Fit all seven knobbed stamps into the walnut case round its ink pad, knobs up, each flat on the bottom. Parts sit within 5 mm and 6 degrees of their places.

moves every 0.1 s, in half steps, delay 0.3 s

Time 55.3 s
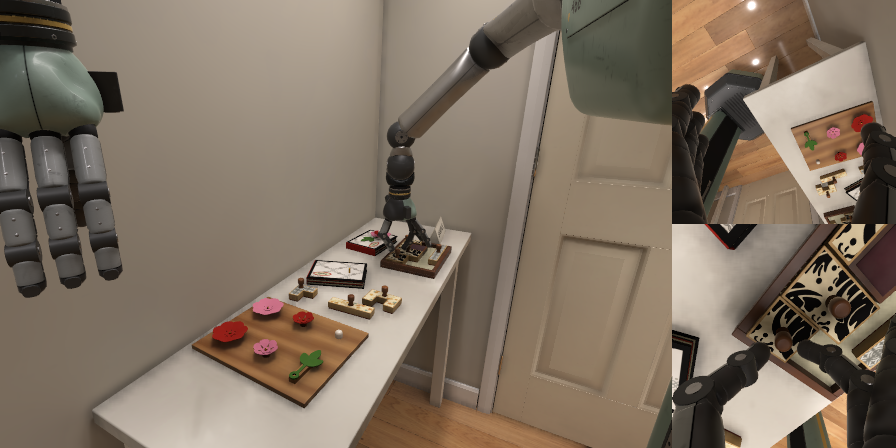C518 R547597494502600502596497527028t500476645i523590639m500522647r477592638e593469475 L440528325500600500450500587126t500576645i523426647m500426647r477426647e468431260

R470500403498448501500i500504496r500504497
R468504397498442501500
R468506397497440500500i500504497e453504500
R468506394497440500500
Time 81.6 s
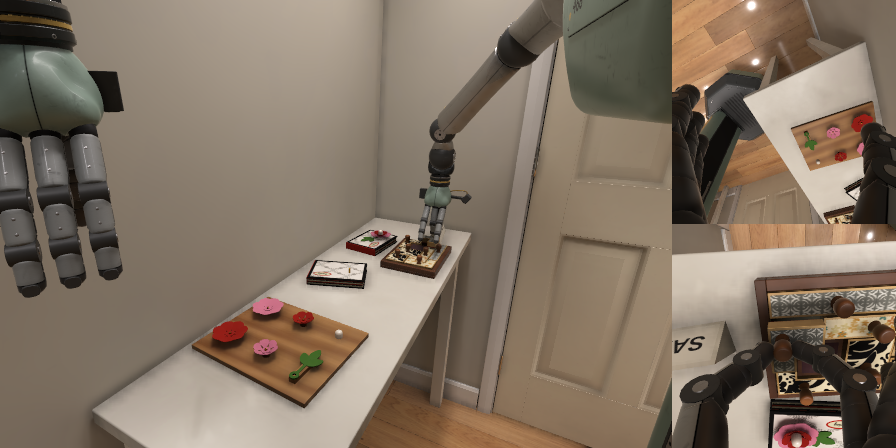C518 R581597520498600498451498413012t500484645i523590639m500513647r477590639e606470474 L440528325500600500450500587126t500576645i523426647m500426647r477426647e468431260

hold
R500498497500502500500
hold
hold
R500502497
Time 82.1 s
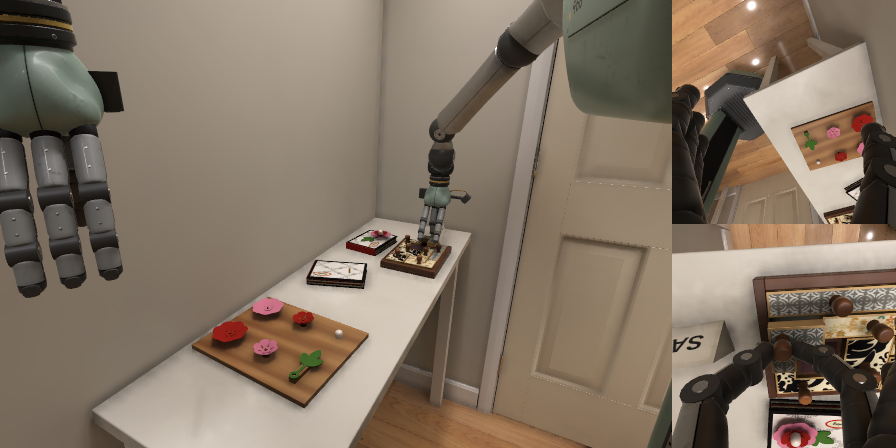C518 R580597519498600498451498413012t500484645i523590639m500513647r477590639e606470474 L440528325500600500450500587126t500576645i523426647m500426647r477426647e468431260

R500506497
R502506496501498502500
R502502499
R502506499
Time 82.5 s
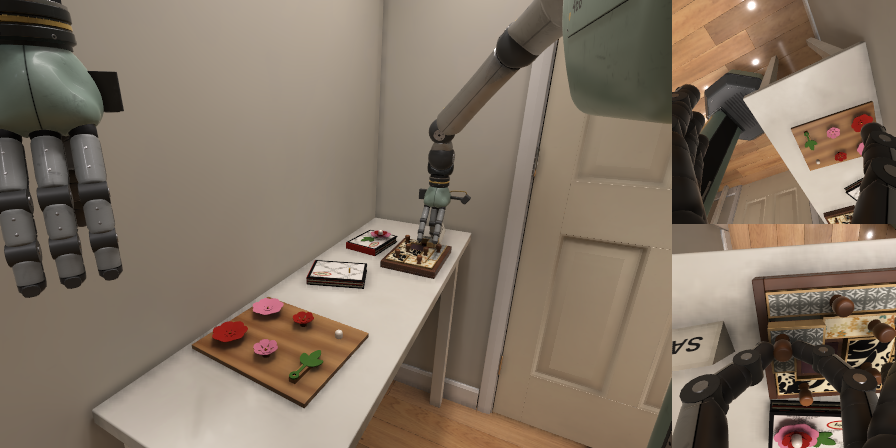C518 R580598519498600498450497413012t500484645i523590639m500513647r477590639e605471474 L440528325500600500450500587126t500576645i523426647m500426647r477426647e468431260

R500512497
R502512496
R500510497
R500506497
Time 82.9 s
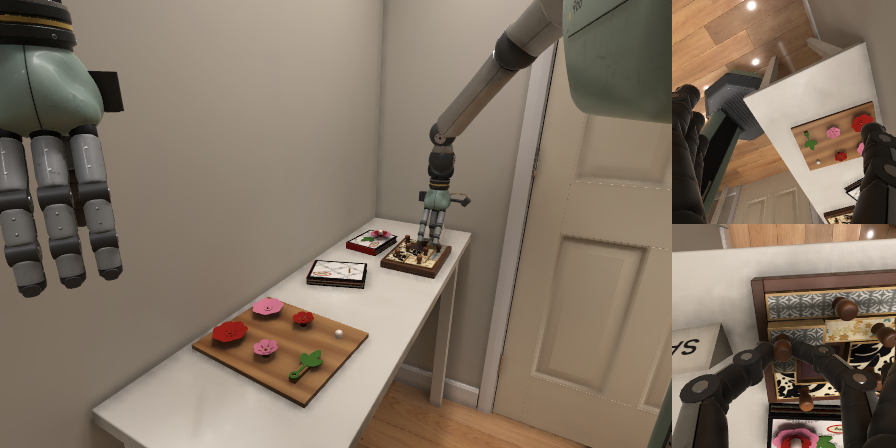C518 R580601519498600498451498413012t500484645i523590639m500513647r477590639e605472474 L440528325500600500450500587126t500576645i523426647m500426647r477426647e468431260

R500502497
hold
hold
hold
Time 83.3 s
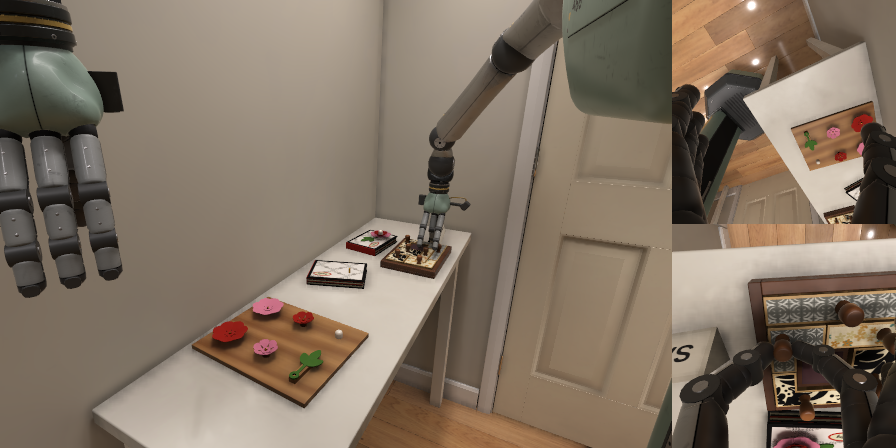C518 R580603519498600498451498413012t500484645i523590639m500513647r477590639e603473474 L440528325500600500450500587126t500576645i523426647m500426647r477426647e468431260

R500500497t500502499m500497499
Rt500499500m500499500
Rm500501500
Rt500499500
R502498499t500499500m500502500
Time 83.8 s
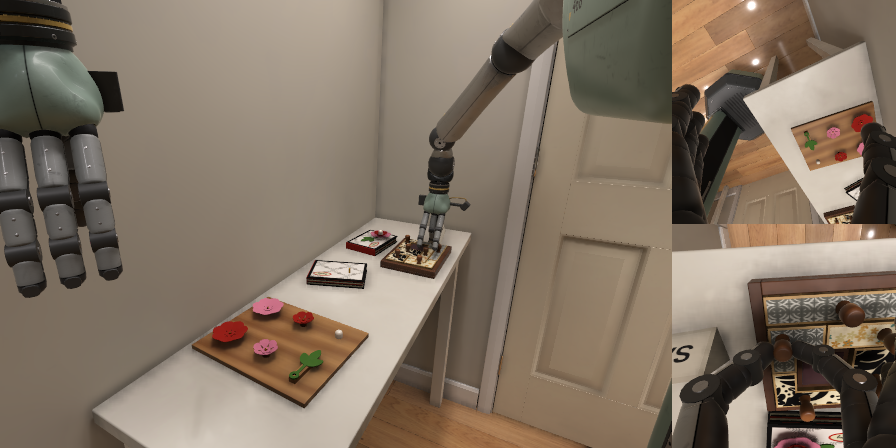C518 R580603519498600499451498413012t500483645i523590639m500513647r477590639e603473474 L440528325500600500450500587126t500576645i523426647m500426647r477426647e468431260

R503492498t500498500
R502474496t500495500i500501499m500506500r500501499
R500452497t500492500i500506495m500509500r500507495
R502428499t500490500i500509493m500511500r500510493
R503410498t500488500i500510493m500512500r500510493
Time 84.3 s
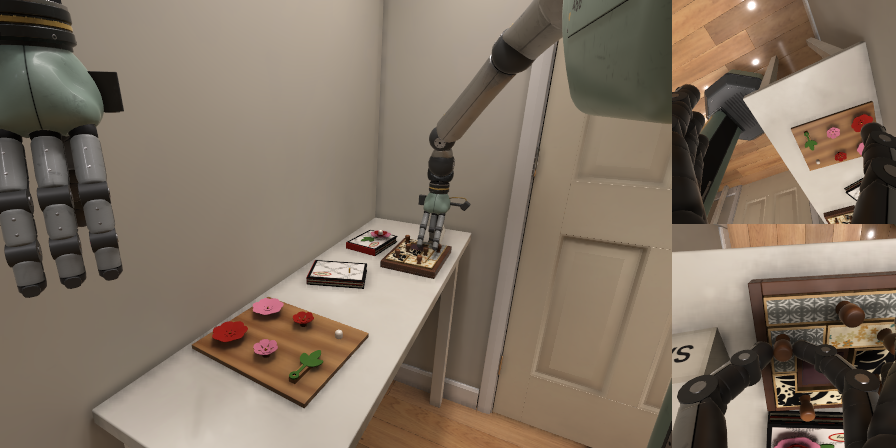C518 R580601519498600499451498413018t500481645i523590639m500516647r477590639e605472474 L440528325500600500450500587126t500576645i523426647m500426647r477426647e468431260

R502400499t500490500m500510500r500507495
R500404497t500494500i500504496r500503497
R500424497i500502498r500502498
R500448497r500503497
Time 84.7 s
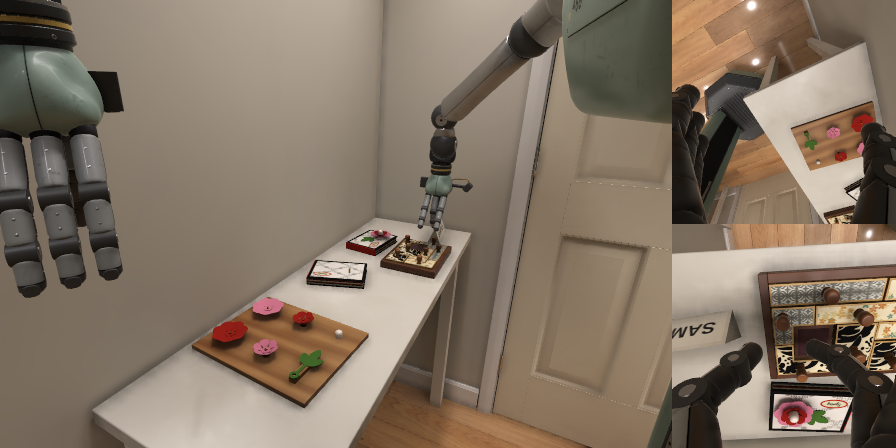C518 R580583519497600499451498413042t500469645i523601631m500529647r477601631e615463472 L440528325500600500450500587126t500576645i523426647m500426647r477426647e468431260

R500472497i500504496r500503497
Ri500504496r500504496
hold
Rr500503498
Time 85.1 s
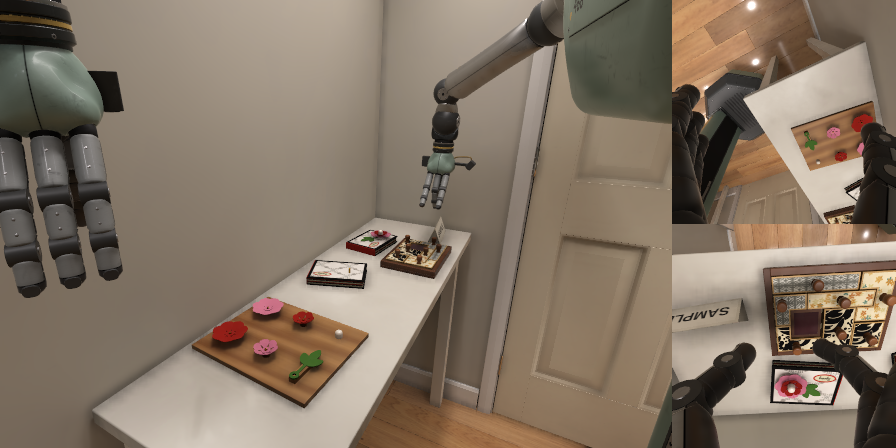C518 R580571519497600499451498413047t500467645i523600632m500532647r477600632e621459471 L440528325500600500450500587126t500576645i523426647m500426647r477426647e468431260

hold
Rr500503497
hold
Rr500501499
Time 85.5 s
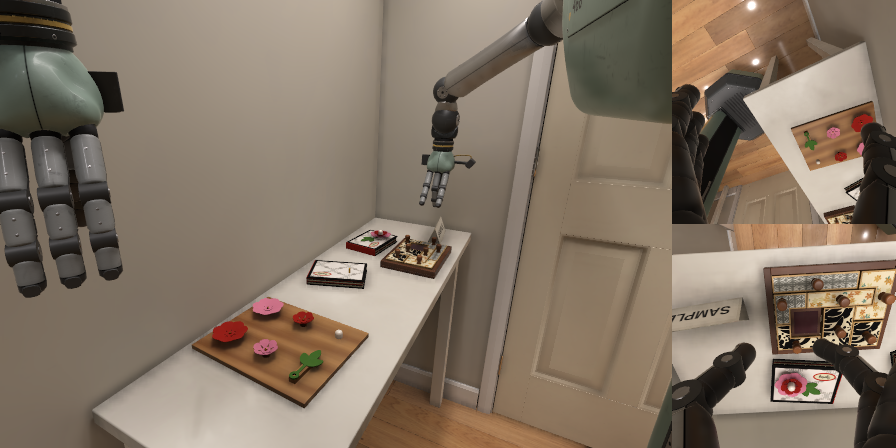C518 R580571519497600499451498413047t500467645i523600632m500532647r477601631e620459471 L440528325500600500450500587126t500576645i523426647m500426647r477426647e468431260

hold
hold
hold
hold
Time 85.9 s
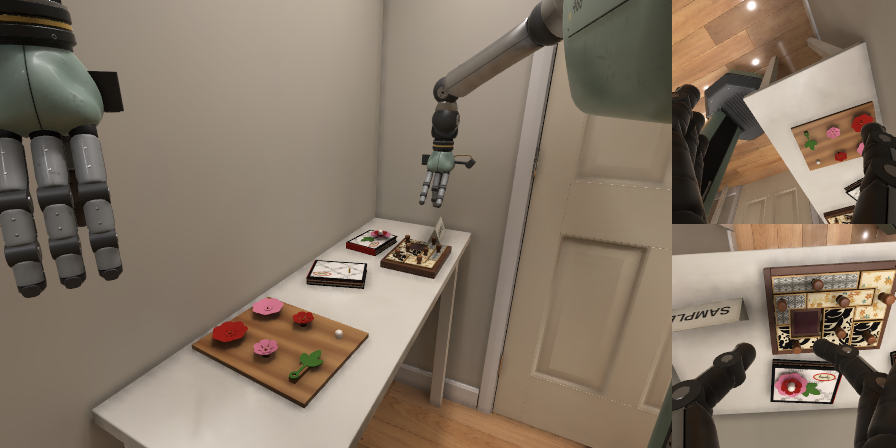C518 R580571519498600499451498413047t500467645i523600632m500532647r477603629e620459471 L440528325500600500450500587126t500576645i523426647m500426647r477426647e468431260

hold
hold
hold
hold
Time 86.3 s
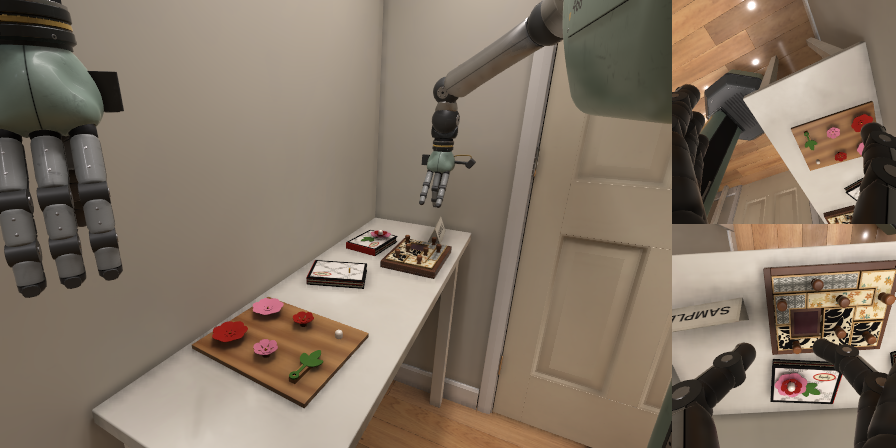C518 R580571519498600499451498413047t500467645i523600632m500532647r477603629e620459471 L440528325500600500450500587126t500576645i523426647m500426647r477426647e468431260

done
